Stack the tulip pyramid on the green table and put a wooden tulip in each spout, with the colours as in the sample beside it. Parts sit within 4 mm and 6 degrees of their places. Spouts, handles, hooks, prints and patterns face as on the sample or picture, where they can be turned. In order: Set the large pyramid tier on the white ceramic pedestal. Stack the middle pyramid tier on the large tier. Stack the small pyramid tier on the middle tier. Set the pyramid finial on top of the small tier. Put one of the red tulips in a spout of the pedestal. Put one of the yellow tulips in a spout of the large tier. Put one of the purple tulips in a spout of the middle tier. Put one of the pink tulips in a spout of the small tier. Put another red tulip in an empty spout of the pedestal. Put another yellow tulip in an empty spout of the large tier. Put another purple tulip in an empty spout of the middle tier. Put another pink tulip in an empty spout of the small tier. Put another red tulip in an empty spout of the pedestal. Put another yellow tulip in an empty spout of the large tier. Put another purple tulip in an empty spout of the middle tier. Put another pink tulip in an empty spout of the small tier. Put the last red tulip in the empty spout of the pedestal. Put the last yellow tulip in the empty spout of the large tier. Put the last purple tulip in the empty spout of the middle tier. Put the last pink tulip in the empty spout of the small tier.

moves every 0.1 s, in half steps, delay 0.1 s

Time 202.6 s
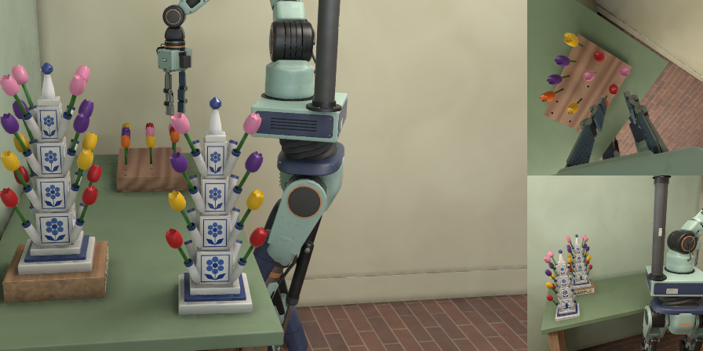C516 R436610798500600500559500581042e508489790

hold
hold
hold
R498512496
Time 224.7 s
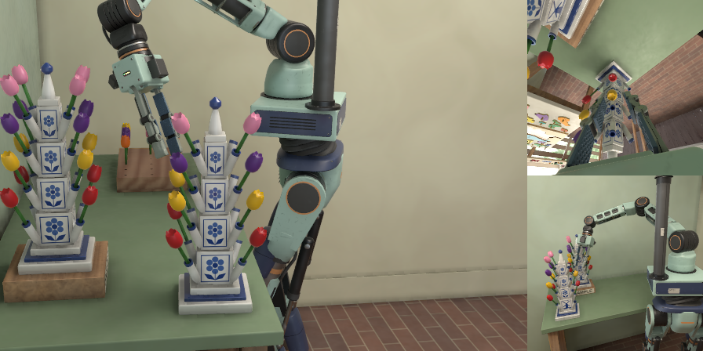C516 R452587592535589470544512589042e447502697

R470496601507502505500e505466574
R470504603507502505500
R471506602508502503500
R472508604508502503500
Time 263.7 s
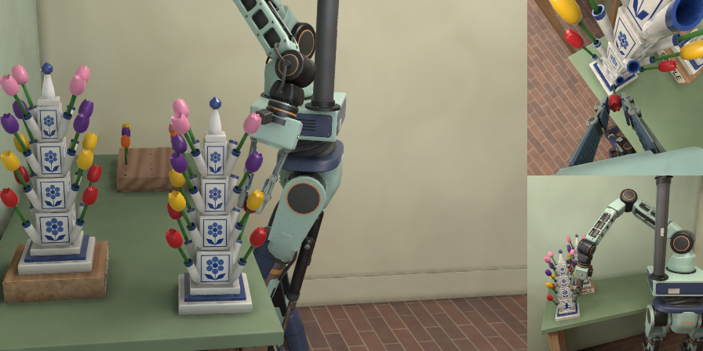C516 R495615589471593477405475521025e478496664

Re499504497
hold
hold
R500500500500500500517
hold
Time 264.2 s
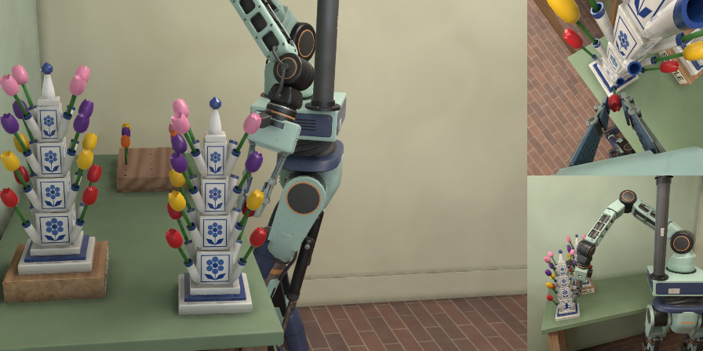C516 R494616589471593477405476521025e477498663

hold
hold
hold
hold
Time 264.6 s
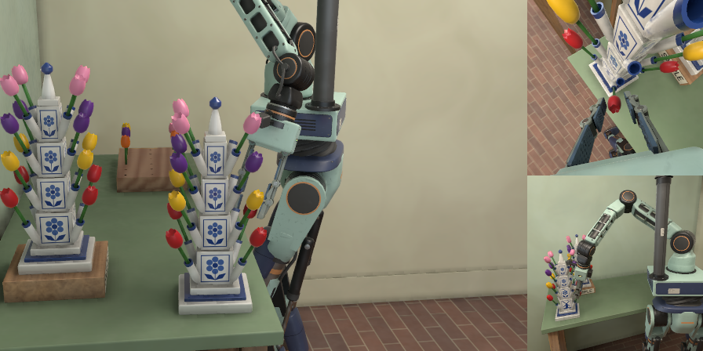C516 R494616589471593477405476521042e477498663

R505484506
R511466515
R513446531
R508436544501502498500
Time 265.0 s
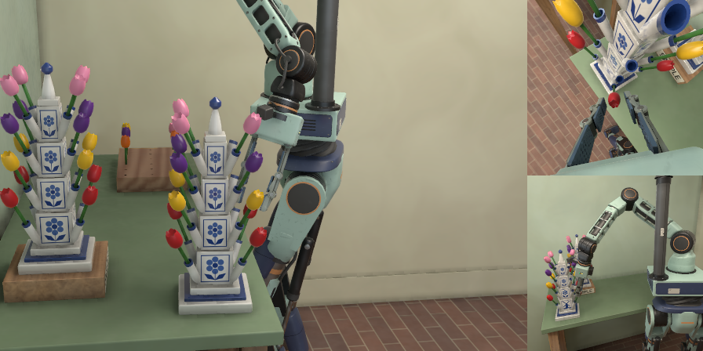C516 R496611591471593476405476521042e478495665

R491444566502502497500e491446569
R468458585503504495500
R453474594505506493500
R445486594505506493500
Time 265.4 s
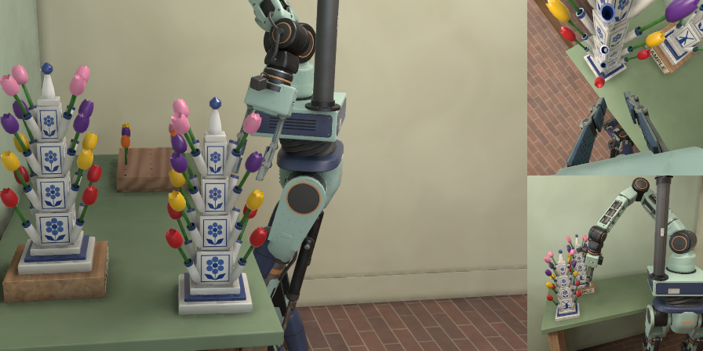C516 R492600606473594478405478523042e477483680

R443492594505506493500
R441494593504506491500e489470590
R439496592506506492500e490476588
R438498591505506493500e497480585
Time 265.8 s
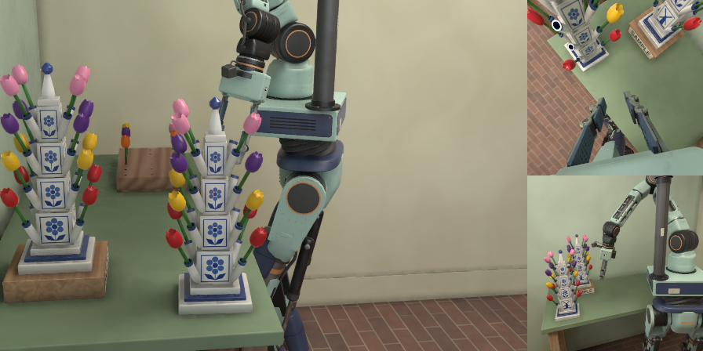C516 R480598627478596481405483527042e476474700

R441498590505506493500e503484584
R439498592505506493500e504488583
R439498592505506493500e504494583
R439500592505506493500e502498582
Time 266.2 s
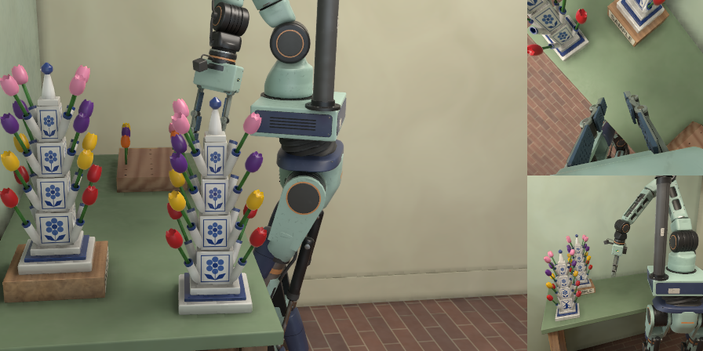C516 R466598646482597484405487530042e476470719

R441500593503506495500e501504583
R442500591505506496500e501510583
R443500594506508495500e504514583
R444500595503508495500e509516582
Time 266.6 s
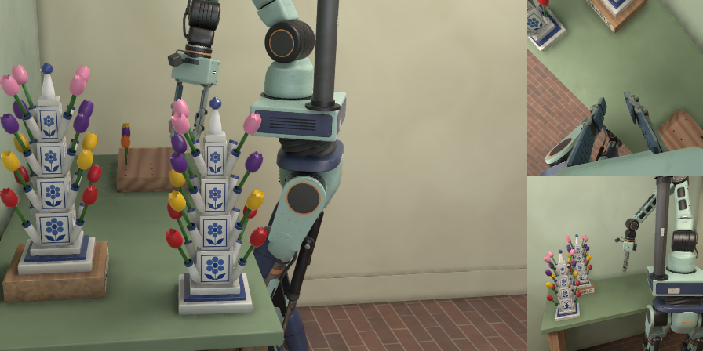C516 R454597667486598488406491534042e476471738

R450500597503506495500
R454502599505506496500
R455504598504506498500
R457504601504506498500e526522571
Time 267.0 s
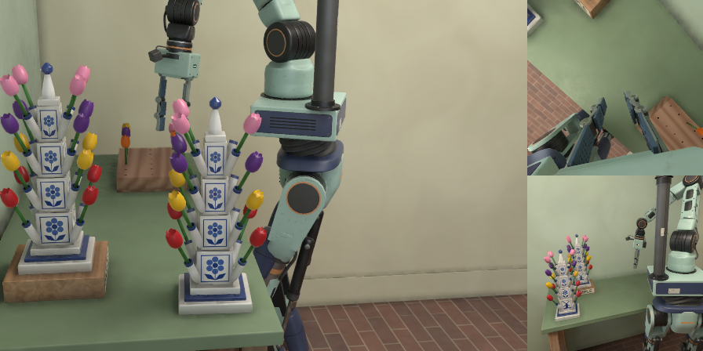C516 R443598688489599490408493538042e479475756

R459504603502506497500
R460504601502506497500
R460504601504506498500
R460504601504506498500
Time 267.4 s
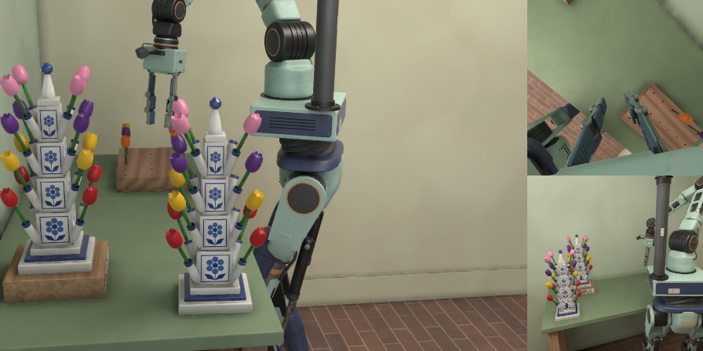C516 R435598707491599491409496541042e485481772

R461504599504506498500e523526545
R460504601504506498500e519528542
R460502601504506498500e516526537
R460504601504506498500e512524532
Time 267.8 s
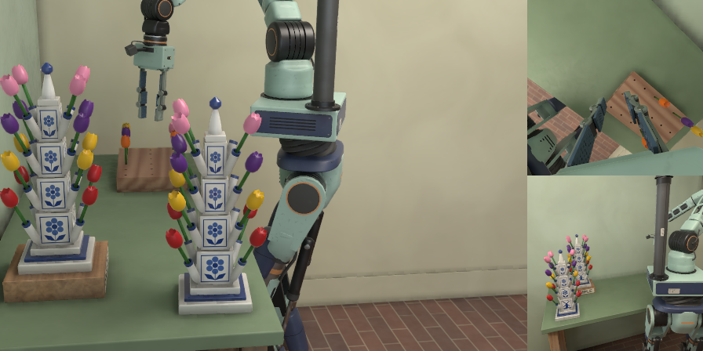C516 R425599732493600493411497545042e490487783

R459504603504506498500e510526528
R459504603504506498500e506528526
R460504601504506498500e500528524
R460504601504506498500e495528521
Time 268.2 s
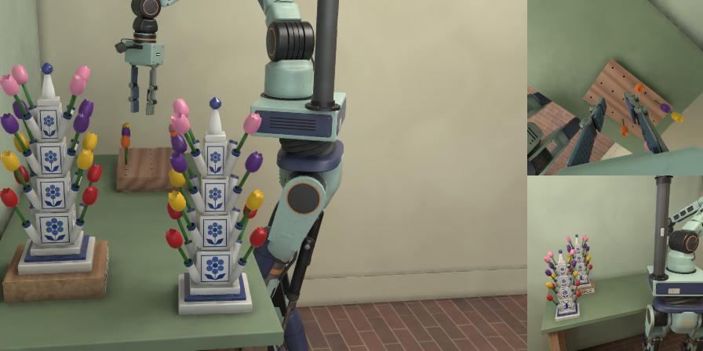C516 R417600752495600495413498549042e492493790

R461506602504506498500e492530519
R461506599504506498500e488532518
R461506599504506498500e483532515
R460510601504506498500e478536514
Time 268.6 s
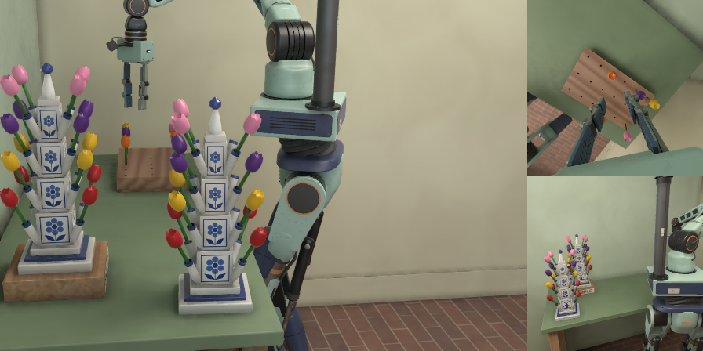C516 R407601777497600497415500553042e490500795

R460514601504506498500e474540514
R460520597504506498500e469542510
R465536583504506501500e467546509
R471548567504504501500e471546507
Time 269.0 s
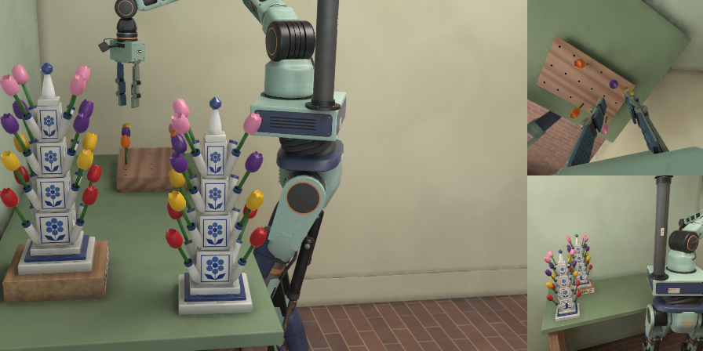C516 R399605799500600498418501557042e484510798

R482546541e478536504
R491536516503502499500e489522502
R498520503
hold
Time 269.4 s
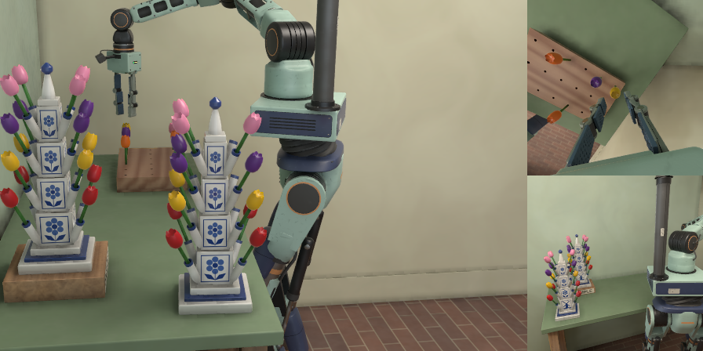C516 R396614806501600499419501558042e479518799

hold
hold
hold
hold
R498516499
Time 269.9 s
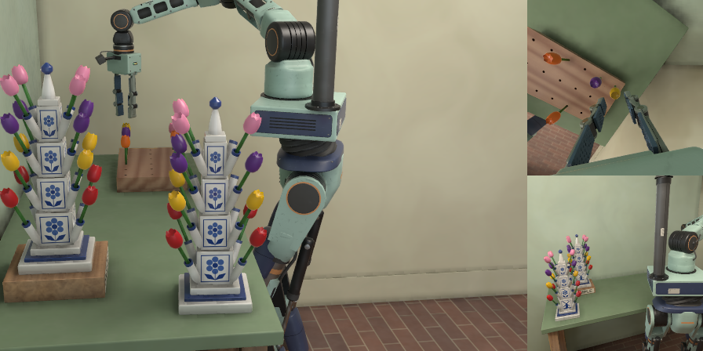C516 R396614806500600500419500558042e479518799

R498532499
R500546500499500502500
R500552500
R502546501
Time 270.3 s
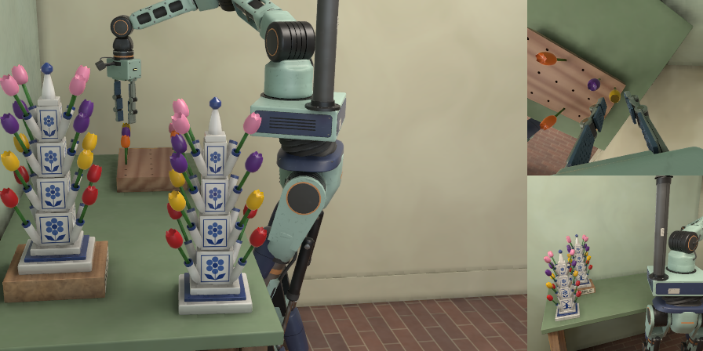C516 R396620806500600500419500558042e478521800

R497530501
R500516500
hold
hold
